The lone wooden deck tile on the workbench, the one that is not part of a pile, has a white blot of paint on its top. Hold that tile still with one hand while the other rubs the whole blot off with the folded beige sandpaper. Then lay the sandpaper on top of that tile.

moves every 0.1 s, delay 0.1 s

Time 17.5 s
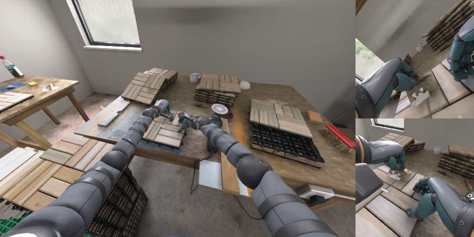C541 R502624380451586517510486599056t515511624i521582625m504582626r488583622l472585609e546573286 L482615408512585552469553421000t515459625i522449626m505453624r488453622l472451609e446588300

L500525493
L496520479
L493511470
L493504468
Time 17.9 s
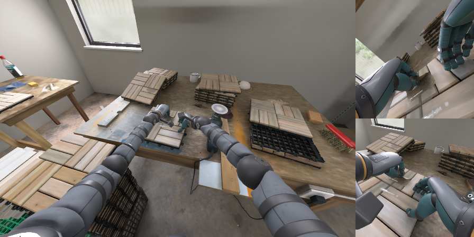C541 R501624380451586516510487599056t515511624i521582625m504582626r488583621l472585609e546573286 L481624403512585552468553421000t515459625i522449626m505453624r488453622l472451609e446591298

L493500468
L493500468
Rt499500500 L495500476
L498500489
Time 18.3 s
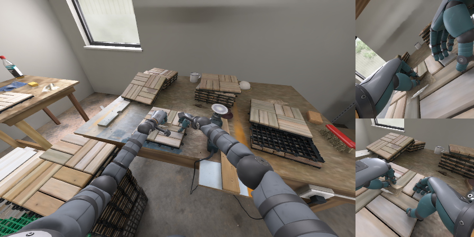C541 R502624380451586516510487599055t515512624i521582625m504582626r487583621l472585609e547573286 L478624390512585552469553421000t515459625i522449626m505453624r488453622l472451609e438601286

hold
Rt499499500 L501500499
hold
hold
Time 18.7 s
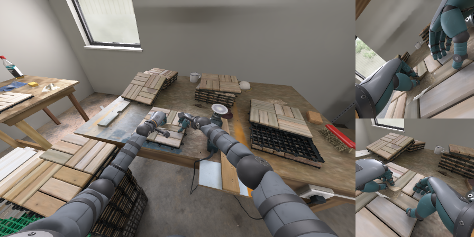C541 R502624380451586517510487599055t515512624i521582625m504582626r488583622l472585609e546573286 L477624389512585552469553421000t515459625i522449626m505453624r488453622l472451609e437603284

hold
hold
hold
Rt499499500
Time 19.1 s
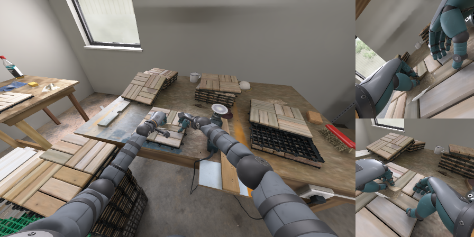C541 R502624380451586517510487599055t515512624i521582625m504582626r488583622l472585609e547573286 L477624389512585552469553421000t515459625i522449626m505453624r488453622l472451609e437603284

hold
hold
Rt499498500r499500501
hold
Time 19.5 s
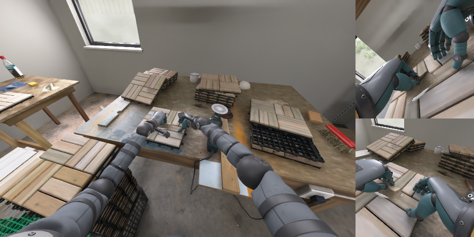C541 R502624380451586517510487599055t515512624i521582625m504582626r488583622l472585609e547573286 L477624389512585552469553421000t515459625i522449626m505453624r488453622l472451609e437603284

hold
Rr499500500
hold
hold
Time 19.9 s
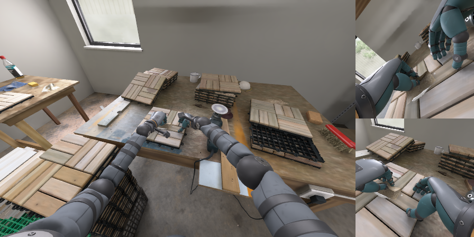C541 R502624380451586517510486599056t515511624i521582625m504582626r488583622l472585609e547573286 L477624389512585552469553421000t515459625i522449626m505453624r488453622l472451609e437603284

Rt499498501
hold
hold
hold
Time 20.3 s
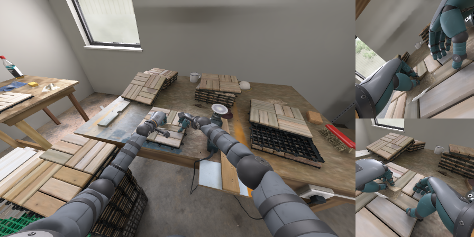C541 R502624380451586516510487599055t515512625i521582625m504582626r487583622l472585609e547573286 L477624389512585552469553421000t515459625i522449626m505453624r488453622l472451609e437603284

hold
hold
hold
Rt499497499
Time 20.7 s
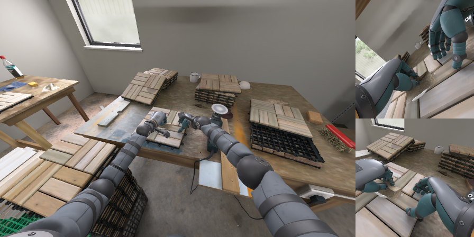C541 R502624380451586516510487599055t515512625i521582625m504582626r487583622l472585609e547573286 L477624389512585552469553421000t515459625i522449626m505453624r488453622l472451609e437603284

hold
L501495500
L501485501
L500477498e494494505
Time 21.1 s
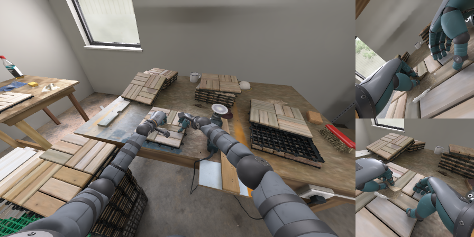C541 R502624380451586517510486599056t515511624i521582625m504582626r487583621l472585609e547573286 L477623389512585551468552421000t515459625i522449626m505453624r488453622l472451609e437603284

L499475489
Rt498498500 L498486485
L498506487
L499517492
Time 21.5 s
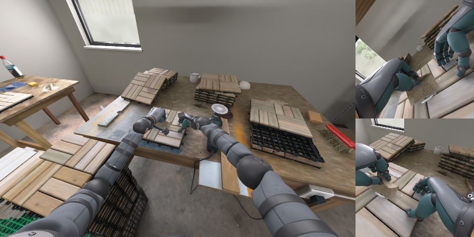C541 R502624380451586517510486599056t515511624i521582625m504582626r487583621l472585609e546573286 L477616385512585552469553421000t515459625i522449626m505453624r488453622l472451609e434602283

L500517496
Rr500500501 L497512498
L491505498
L492500495
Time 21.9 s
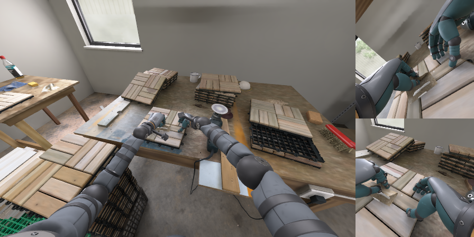C541 R502624380451586517510486599056t515511624i521582625m504582626r488583622l472585609e546573286 L475622383512585552469552421000t515459625i522449626m505453624r488453622l472451609e433604280

Rt498498500 L502499490
Rt498498501 L511500491
L516500498
L511500506
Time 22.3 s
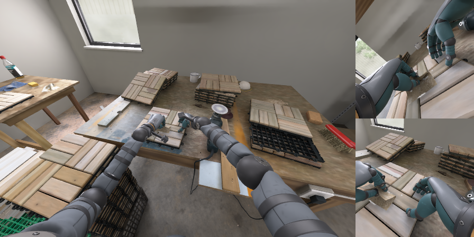C541 R502624380451586517510486599056t515511625i521582625m504582626r488583622l472585609e546573286 L477622381512585552469553421000t515459625i522449626m505453624r488453622l472451609e432605278

Rr499500500 L499500511
L489500507
L485500499
L490500492
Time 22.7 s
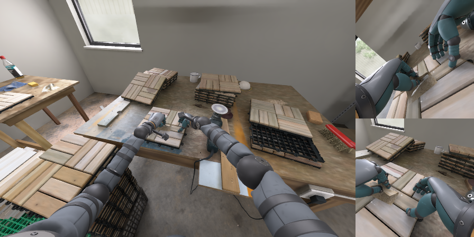C541 R502624380451586516510487599056t515511625i521582625m504582626r488583622l472585609e546573286 L475623384512585552469552421000t515459625i522449626m505453624r488453622l472451609e434604281

Rt498498499 L502499488
L511500491
Rr499500500 L516500499
L511500506
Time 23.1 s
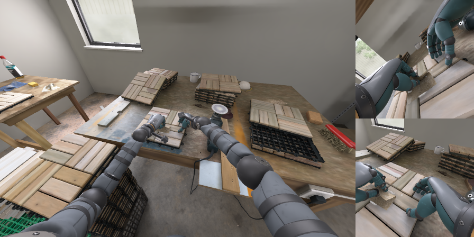C541 R502624380451586517510486599056t515511624i521582625m504582626r487583622l472585609e547573286 L477623381512585552469553421000t515459625i522449626m505453624r488453622l472451609e432605278

L499500510
Rt498498500 L494498511
L497495511
L502491513
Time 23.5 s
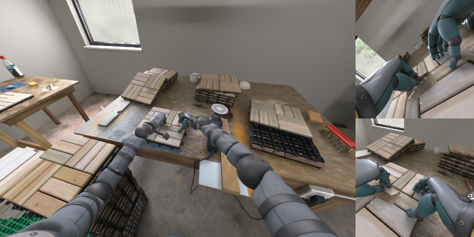C541 R502624380451586517510486599056t515511624i521582625m504582626r487583621l472585609e547573286 L477622385512585552469552421000t515459625i522449626m505453624r488453622l472451609e435604281

L505488516
L505485517
L505481517
L505484521
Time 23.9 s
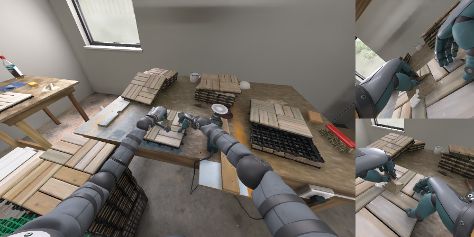C541 R502624380451586517510486599056t515511624i521582625m504582626r487583621l472585609e546573286 L478617393512585552468552421000t515459625i522449626m505453624r488453622l472451609e437599288

L506493529
L505500532
L504505528
L504508523
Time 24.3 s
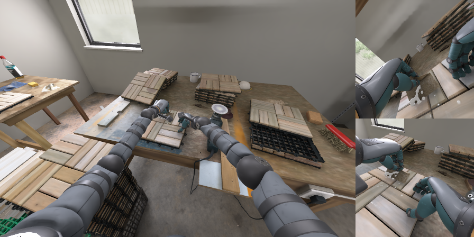C541 R502624380451586517510487599056t515511624i521582625m504582626r487583621l472585609e546573286 L481614404512585551468552421000t515459625i522449626m505453624r488453622l472451609e444590298

L503513515
Rt498498500r500501501 L500517505
Rt498498501 L498517493500500500500
Rt498499501 L500513483
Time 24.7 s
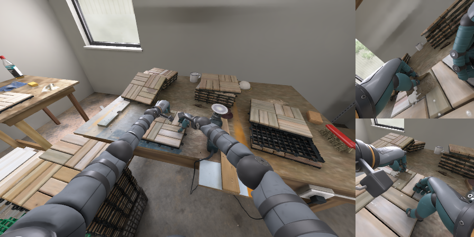C541 R501624380451586517510487599056t515511624i521582625m504582626r488582621l472585609e546573286 L481621411512585551468552421000t515459625i522449626m505453624r488453622l472451609e451580305

L502509477
L505503475
L505501474e489523481
L505500474
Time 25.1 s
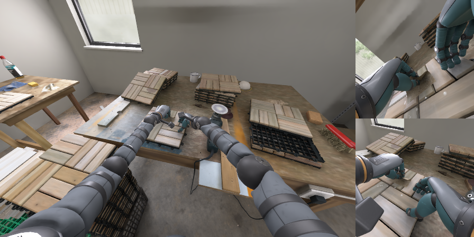C541 R502624380451586516510487599055t515512625i521582625m504582626r488583622l472585609e547573286 L482624403512585552468553421000t515459625i522449626m505453624r488453622l472451609e446592297

Rr499501500 L500500474
Rt497498499 L492500474
L489500474
L489500474
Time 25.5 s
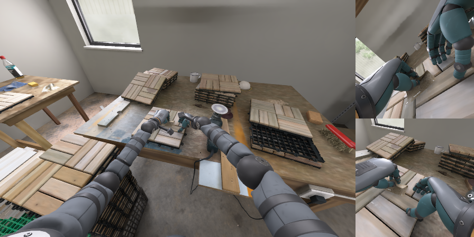C541 R502624380451586516510487599055t515512625i521582625m504582626r488583622l472585609e546573286 L481624391512585552468553421000t515459625i522449626m505453624r488453622l472451609e440600288

L490500474500500500500
L491500475
L495500484
hold
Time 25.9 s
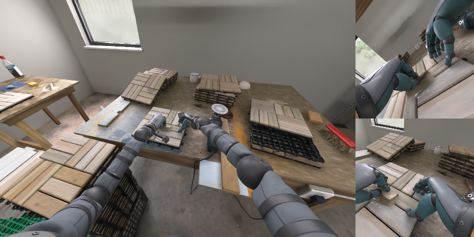C541 R502624380451586517510487599056t515511624i521582625m504582626r487583621l472585609e547573286 L476624381512585552469553421000t515459625i522449626m505453624r488453622l472451609e433605279

L500500499
hold
Rr499500501
Rt498498500
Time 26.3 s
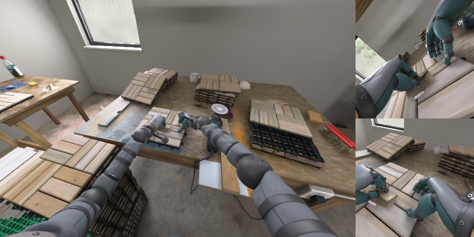C541 R502624380451586517510487599056t515511624i521582625m504582626r487583621l472585609e546573286 L476624381512585552468553421000t515459625i522449626m505453624r488453622l472451609e432605278

hold
hold
L501500499
hold
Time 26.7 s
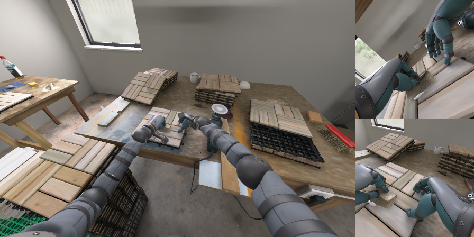C541 R502624380451586517510486599056t515511624i521582625m504582626r487583622l472585609e546573286 L476624381512585552468553421000t515459625i522449626m505453624r488453622l472451609e432605278

hold
hold
Rr499501500
hold
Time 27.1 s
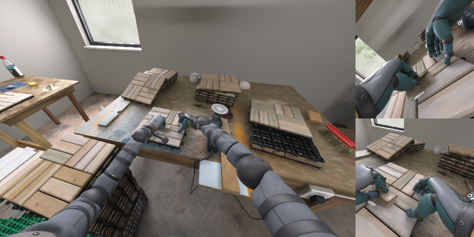C541 R502624380451586517510486599056t515511624i521582625m504582626r487583622l472585609e546573287 L476624381512585552468553421000t515459625i522449626m505453624r488453622l472451609e432605278

hold
hold
L501490501
L500480501
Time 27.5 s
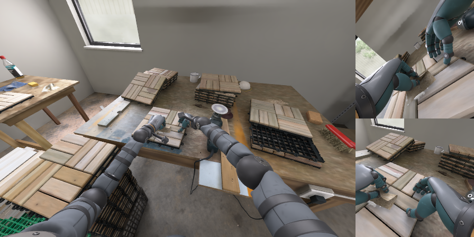C541 R502624380451586517510486599056t515511624i521582625m504582626r487583621l472585609e546573286 L476624381512585551468552421000t515459625i522449626m505453624r488453622l472451609e432605278

L490475496
L482479491
L486496489
L494512490
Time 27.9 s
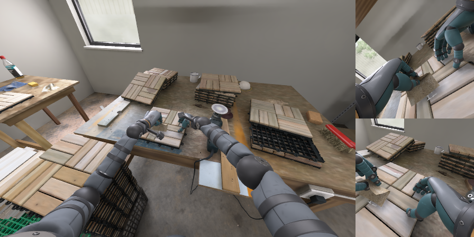C541 R502624380451586517510486599056t515511624i521582625m504582626r487583621l472585609e547573286 L471615379512585552468553421000t515459625i522449626m505453624r488453622l472451609e428603278

Rt498498500r500500501 L499518494
Rt498498501 L500515498
L495508498
L491502496
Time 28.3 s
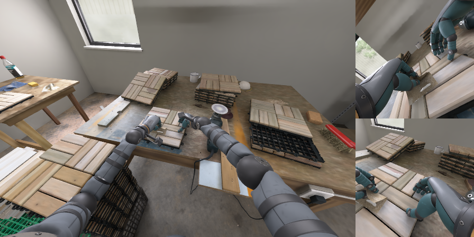C541 R502624380451586517510486599056t515511625i521582625m504582626r488583622l472585609e546573286 L470622377512585551468553421000t515459625i522449626m505453624r488453622l472451609e426605275

L497500492
L506500490
L512500495
Rt498497499r499500500 L513499503
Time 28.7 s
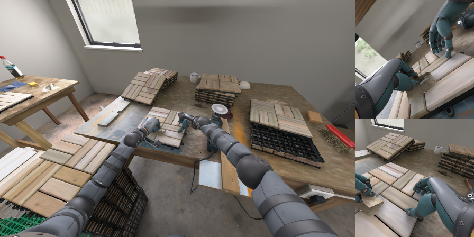C541 R502624380451586516510487599055t515512625i521582625m504582626r488583622l472585609e547573287 L470622374512585552468553421000t515459625i522449626m505453624r488453622l472451609e425605272

L505500508
L495500509
Rr499500500 L489499503
L489499495
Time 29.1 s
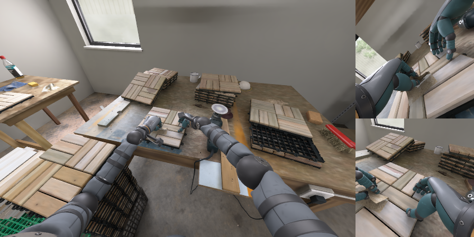C541 R502624380451586517510486599056t515511624i521582625m504582626r488583622l472585609e546573286 L470622377512585551468553421000t515459625i522449626m505453624r488453622l472451609e427605274

L496500490
L506500489
L513500495
L513500503
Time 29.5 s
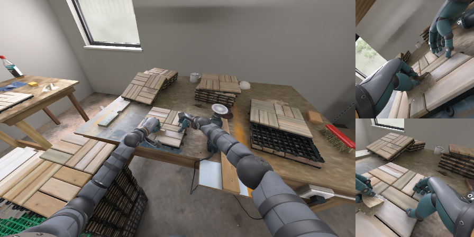C541 R502624380451586517510486599056t515511624i521582625m504582626r487583621l472585609e547573286 L470623374512585551468553421000t515459625i522449626m505453624r488453622l472451609e425605272

L504500508
L496500511
L496496512
L501493511
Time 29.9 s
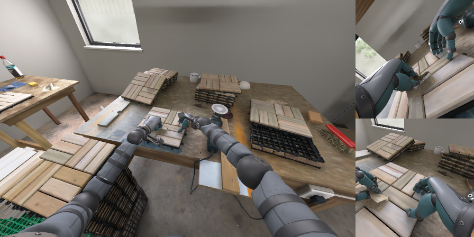C541 R502624380451586517510486599056t515511624i521582625m504582626r487583621l472585609e547573286 L471623378512585551468552421000t515459625i522449626m505453624r488453622l472451609e428605275

L504489514
L505487517
L505483518
L506482518
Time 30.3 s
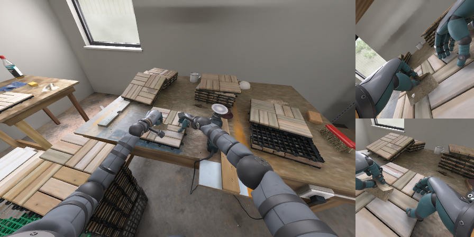C541 R502624380451586517510487599056t515511624i521582625m504582626r487583621l472585609e547573286 L472618385512585551468552421000t515459625i522449626m505453624r488453622l472451609e430602281

Rr500500501 L508492520
L509505522
L506514515
L502519504
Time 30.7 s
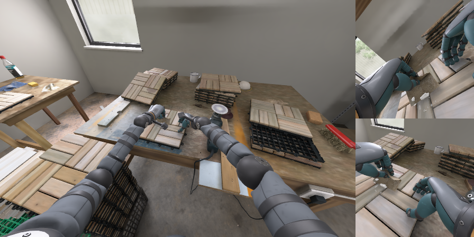C541 R502624380451586517510486599056t515511624i521582625m504582626r488583622l472585609e546573286 L476617395512585551468552421000t515459625i522449626m505453624r488453622l472451609e435597290

L498518488
L496514476
Rt497499500r499501500 L494507472
Rt497499500 L494502471
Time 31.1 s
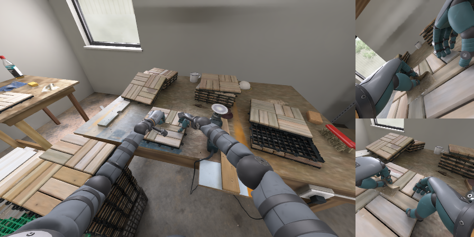C541 R502624380451586517510486599056t515511624i521582625m504582626r488582622l472585609e546573286 L475624390512585552468553421000t515459625i522449626m505453624r488453622l472451609e434601285

Rt497499500r499501500 L495500471
Rt497499501 L496500473
L497500483
hold
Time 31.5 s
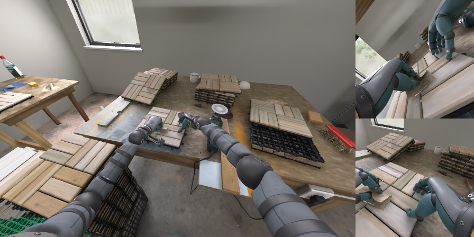C541 R502624380451586516510487599055t515512625i521582625m504582626r487583622l472585609e546573286 L472624377512585552469553421000t515459625i522449626m505453624r488453622l472451609e429605275

hold
hold
Rt497497499
hold
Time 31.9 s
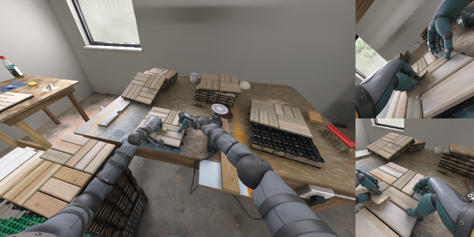C541 R502624380451586516510487599055t515512625i521582625m504582626r487584622l472585609e547573286 L472624377512585552468553421000t515459625i522449626m505453624r488453622l472451609e428606274

hold
hold
Rt498497500r499499501
hold
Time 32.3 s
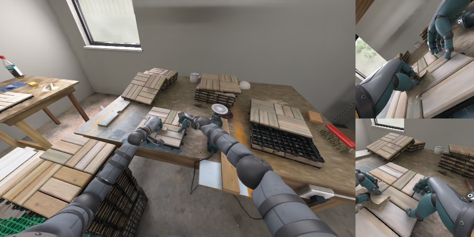C541 R502624380451586516510487599055t515512624i521582625m504582626r487583621l472585609e547573286 L472624377512585552468553421000t515459625i522449626m505453624r488453622l472451609e428606274

hold
hold
hold
hold
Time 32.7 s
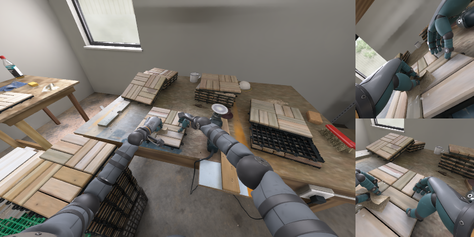C541 R502624380451586517510486599056t515511624i521582625m504582626r487583622l472585609e547573286 L472624377512585551468553421000t515459625i522449626m505453624r488453622l472451609e428606274

hold
hold
Rr500501500
Rr500501500 L501500499
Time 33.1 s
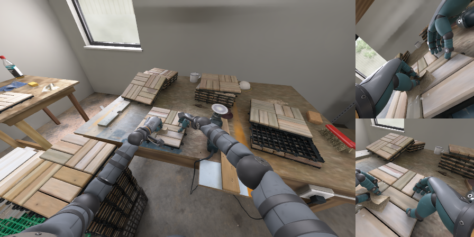C541 R502624380451586517510486599056t515511624i521582625m504582626r487583622l472585609e547573286 L472624377512585551468553421000t515459625i522449626m505453624r488453622l472451609e428606274

hold
hold
L501490500
Rr499500500 L501480504
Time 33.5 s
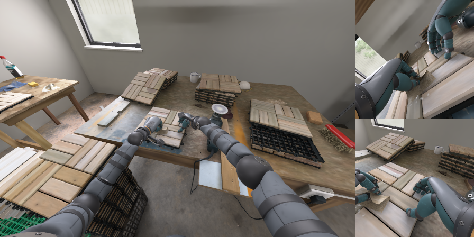C541 R502624380451586517510487599056t515511624i521582625m504582626r488583622l472585609e546573286 L472624377512585551468552421000t515459625i522449626m505453624r488453622l472451609e428606274

L499476515500497500500
L496478528500494500500
L494485540501490500500
L493493546501487500500
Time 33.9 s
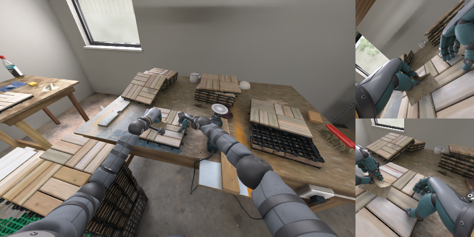C541 R502624380451586516510487599056t515511624i521582625m504582626r487583621l472585609e547573286 L471615384510585552472552419000t516459625i522449626m505453624r488453622l472451609e431602281

L494498547500486500500
L495499545500486500500
L498499537501488501500
Rr500500501 L500500527501490501500
